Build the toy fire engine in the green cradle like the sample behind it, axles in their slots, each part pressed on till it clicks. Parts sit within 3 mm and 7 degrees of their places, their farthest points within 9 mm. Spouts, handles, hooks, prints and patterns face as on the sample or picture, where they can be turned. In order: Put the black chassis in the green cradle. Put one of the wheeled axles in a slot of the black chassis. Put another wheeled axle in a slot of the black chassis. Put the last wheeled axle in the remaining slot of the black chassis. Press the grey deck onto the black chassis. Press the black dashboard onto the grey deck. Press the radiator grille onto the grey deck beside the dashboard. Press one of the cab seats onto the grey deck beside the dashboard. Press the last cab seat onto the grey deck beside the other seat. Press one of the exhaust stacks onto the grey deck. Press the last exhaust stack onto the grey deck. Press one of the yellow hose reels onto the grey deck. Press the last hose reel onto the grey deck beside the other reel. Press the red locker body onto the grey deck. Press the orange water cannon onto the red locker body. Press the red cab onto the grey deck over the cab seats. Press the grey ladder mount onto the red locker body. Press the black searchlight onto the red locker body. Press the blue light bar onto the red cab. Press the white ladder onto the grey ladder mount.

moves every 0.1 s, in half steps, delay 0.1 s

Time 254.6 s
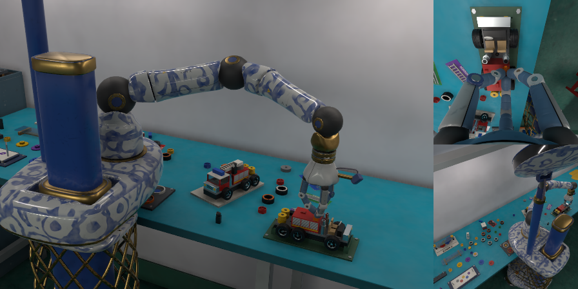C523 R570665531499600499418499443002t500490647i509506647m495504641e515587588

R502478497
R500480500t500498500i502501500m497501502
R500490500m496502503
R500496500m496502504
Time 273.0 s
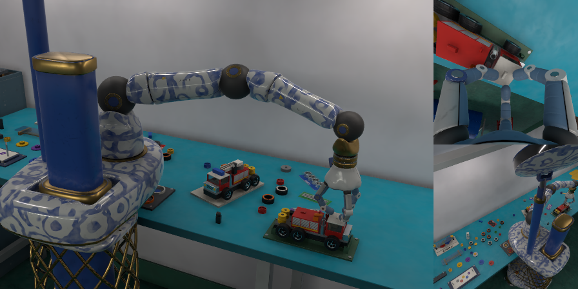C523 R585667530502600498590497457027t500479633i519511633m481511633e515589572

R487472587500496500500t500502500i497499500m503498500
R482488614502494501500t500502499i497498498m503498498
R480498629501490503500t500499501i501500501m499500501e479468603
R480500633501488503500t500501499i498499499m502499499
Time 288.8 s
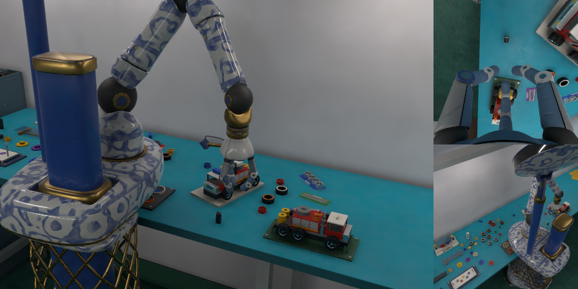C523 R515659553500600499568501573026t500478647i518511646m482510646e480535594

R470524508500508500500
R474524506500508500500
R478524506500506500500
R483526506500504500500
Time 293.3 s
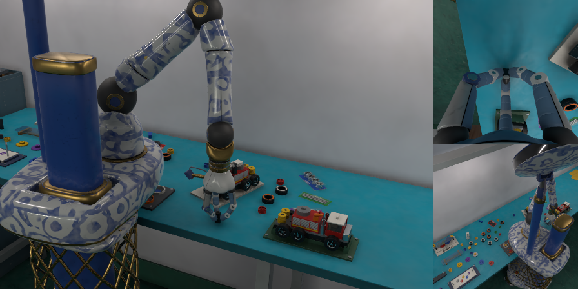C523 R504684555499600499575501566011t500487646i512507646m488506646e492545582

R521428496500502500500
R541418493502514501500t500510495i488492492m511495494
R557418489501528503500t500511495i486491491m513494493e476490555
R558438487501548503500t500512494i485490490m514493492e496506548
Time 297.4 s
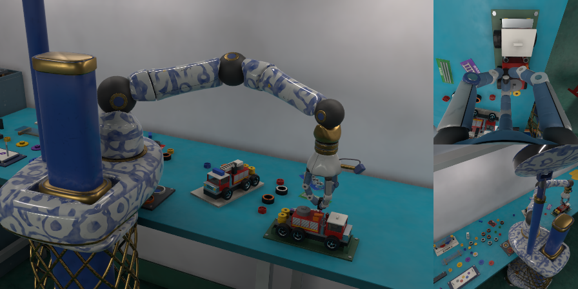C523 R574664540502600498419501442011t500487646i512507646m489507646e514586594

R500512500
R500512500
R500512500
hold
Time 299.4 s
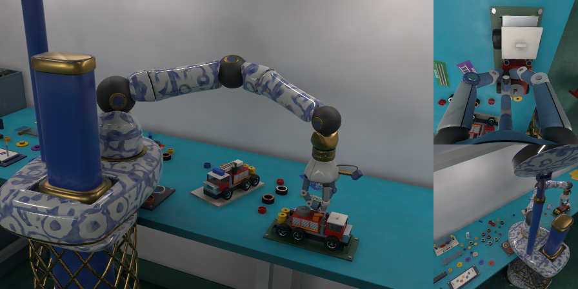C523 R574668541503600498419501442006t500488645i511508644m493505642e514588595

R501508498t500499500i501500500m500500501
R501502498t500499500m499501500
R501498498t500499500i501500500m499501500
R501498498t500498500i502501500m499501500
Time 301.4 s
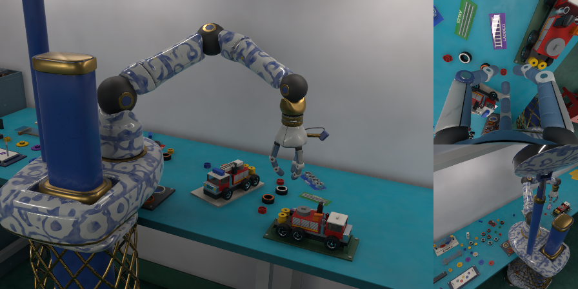C523 R554654570503600499446501416030t500477647i520512647m480511647e498570622

R449502574501426503500e446466538
R452500569499428502500e447466532
R452500569499428502500e445466528
R453500567500428500500e445464524
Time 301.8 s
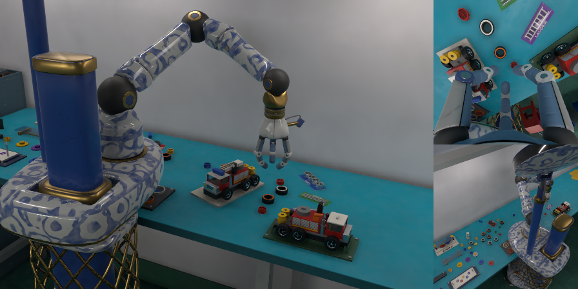C523 R544655585502600500496500400030t500477647i520512647m480511647e485563631

R453500567502428501500e445466520
R453500567502428501500
R453500567500428500500
R451500566500428500500
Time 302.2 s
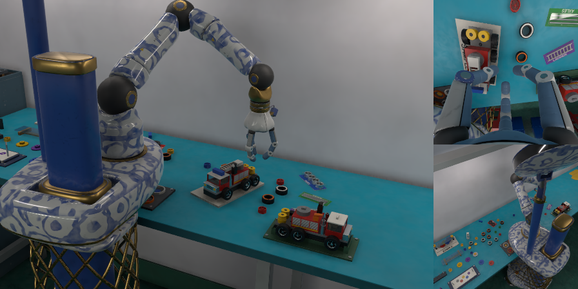C523 R534655599501600502547501412030t500477647i520512647m480511647e473555636

R451500566499430502500
R451500566499430502500e447474504
R451500566500430500500e448476503
R449500565500428500500e449474496
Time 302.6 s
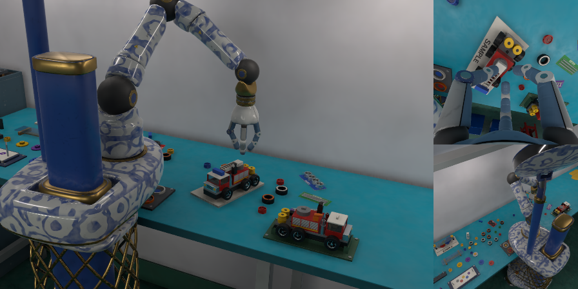C523 R523655613500600501585501447030t500477647i520512647m480511647e461548637

R449500565500428500500e452474491
R449500565502428501500e455478490
R450498564502430501500e459480491
R450498564500430500500
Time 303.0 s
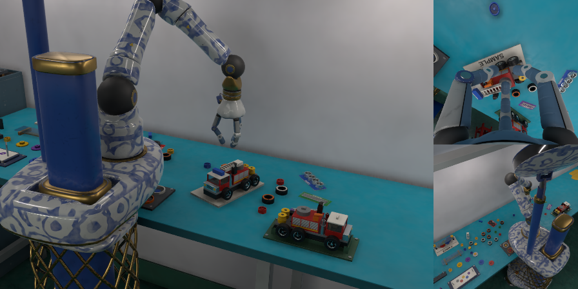C523 R513655627499600501600501497030t500477647i520512647m480511647e451543636

R450500564500430500500
R449500565500430500500
R449500565500428500500
R447500564500428500500
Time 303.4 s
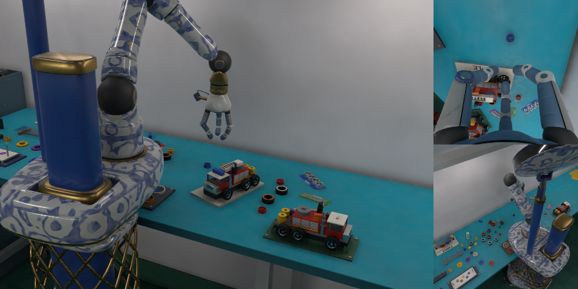C523 R502655641499600500588501547030t500477647i520512647m480511647e443539633

R447500564502430501500
R447498564502430501500e474494497
R448498563500428500500
R446500563500428500500
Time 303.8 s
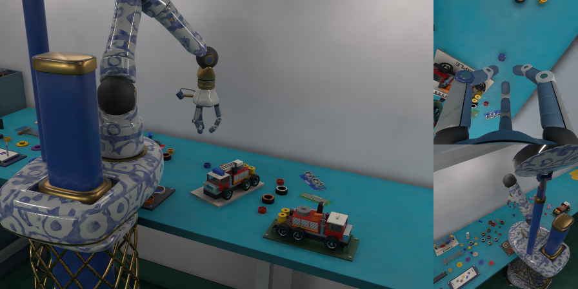C523 R491655654499600500553501585030t500477647i520512647m480511647e437537632

R447500562502430501500
R448498563502430501500
R447498562501428498500
R446500563501428498500
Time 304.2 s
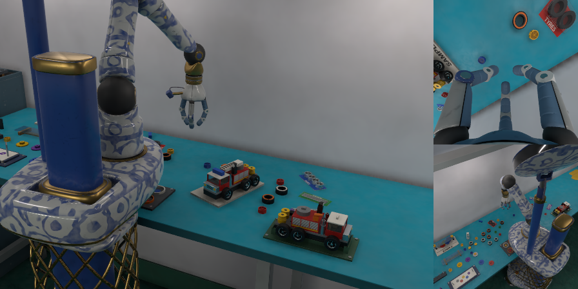C523 R480655668499600499503501600030t500477647i520512647m480511647e433537632

R447500562502430501500e483508509
R448500560502430501500
R445500561500428500500
R445498561500428500500
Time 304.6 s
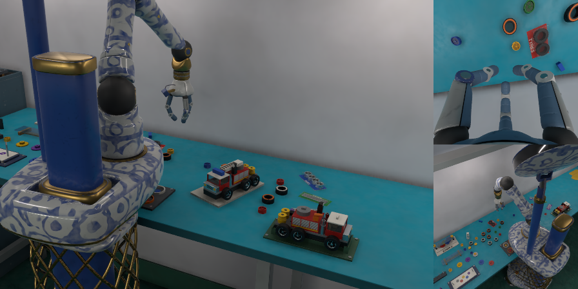C523 R469655681500600499452501588030t500477647i520512647m480511647e430538634

R445498561502428501500
R447502562502430501500
R447506562502430501500
R443512564502428501500e488526525
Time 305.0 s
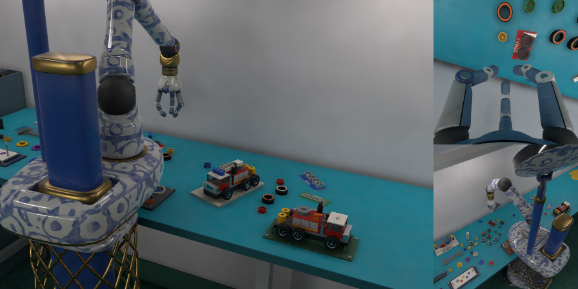C523 R457655694500600498415501552030t500477647i520512647m480511647e429541637

R439520567503430499500
R432536572503434499500
R430550575502440501500
R438566568502454501500
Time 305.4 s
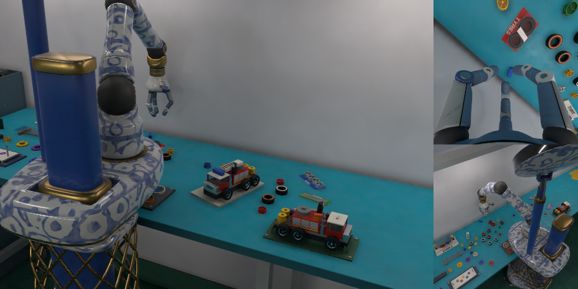C523 R443661708501600499400501504030t500477647i520512647m480511647e426549644

R448576556502472501500
R466574536502488501500
R482566520502496501500
R492550509
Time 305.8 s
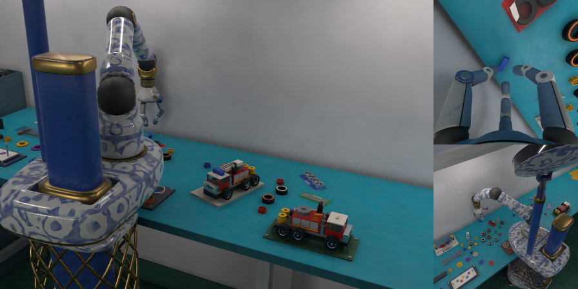C523 R434676719500600498401500485030t500477647i520512647m480511647e424563654

R498532503
R500514500
hold
hold
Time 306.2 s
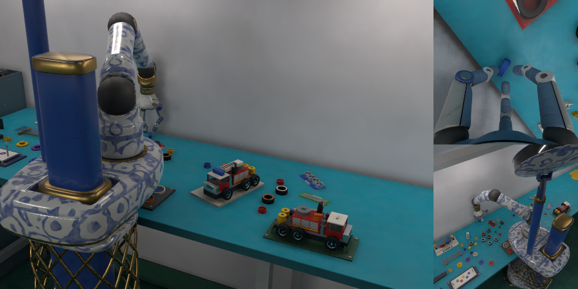C523 R433682719500600499401500485030t500477647i520512647m480511647e424568657

hold
hold
R500508500
R500518500
R502524501
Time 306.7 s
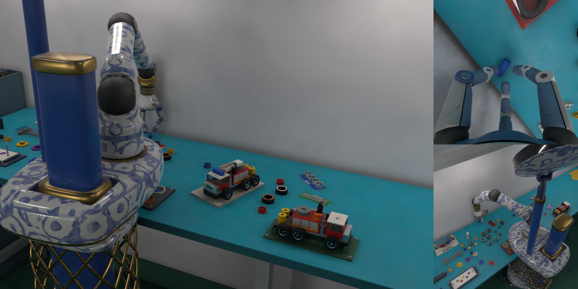C523 R433683719500600499401500485030t500477647i520512647m480511647e424569657

R502522501
R501518498
R501512498
Re490504501
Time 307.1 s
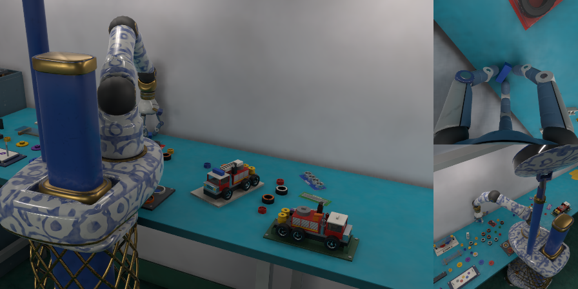C523 R433688719500600499401500485030t500477647i520512647m480511647e425572658

hold
R500500500501500498500
Rt500503500i497498500m503499500
Rt500505500i496497500m505498500
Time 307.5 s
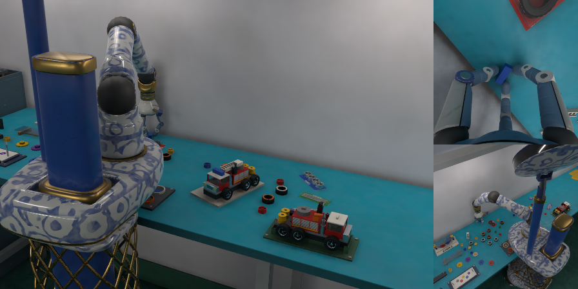C523 R434688719501600499401501486030t500477647i520512647m480511647e423572658

Rt500505500i495497500
Rt500505500i495497500m505497500
Rt500501500i495497500m505497500
Ri500500499m505497499
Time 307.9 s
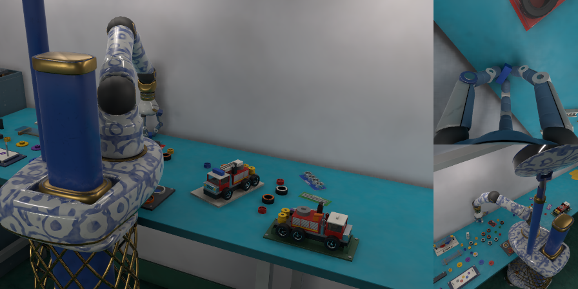C523 R434688719501600500401501486020t500482647i515509647m484510647e423572658

R500500500m506496499
Ri501500499m506496499
Rt500504498i496497499m503497498
Rt500510496i490494496m509494495
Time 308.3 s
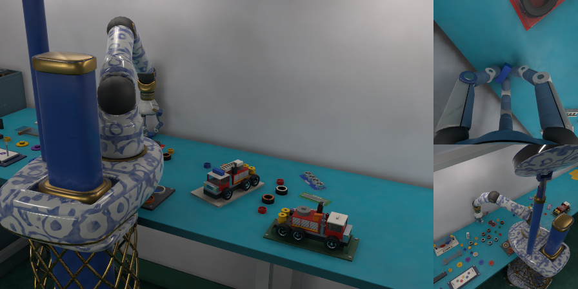C523 R434688719501600500401501486018t500480647i515509646m488508648e423572658

Rt500515494i484491492m513491491
Rt500515493i485491491m515490490
Rt500515493i491491494m510489492
Ri491491493m510490492
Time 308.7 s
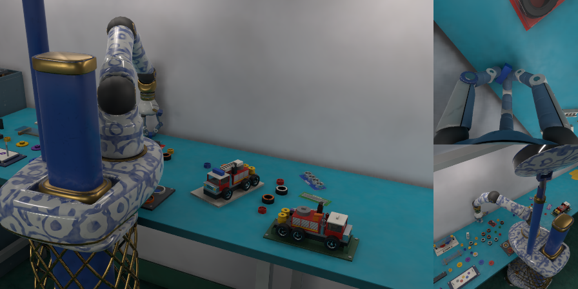C523 R434688719501600499401501486008t500482647i506507644m494507644e423572658

hold
Ri491491494
hold
R500496500
R500486500
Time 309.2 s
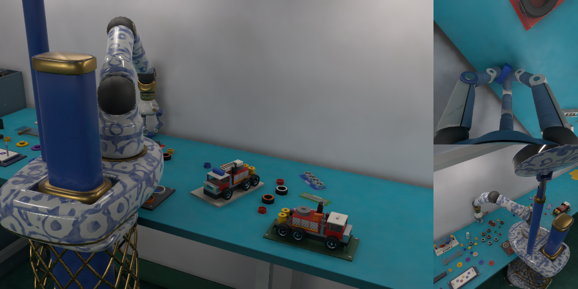C523 R434688719501600499401501486008t500482647i506507644m494507644e423572658

R501470498
R507446492
R514424483
R529408468
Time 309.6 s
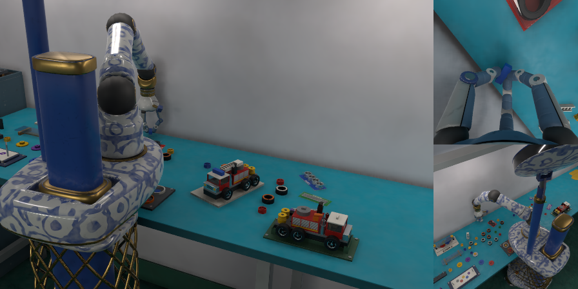C523 R434682719501600500401501485008t500482647i506507644m494507644e423568656

R545404452499502502500
R563412434499508502500
R571426423498514499500
R581442415498526499500e521436443
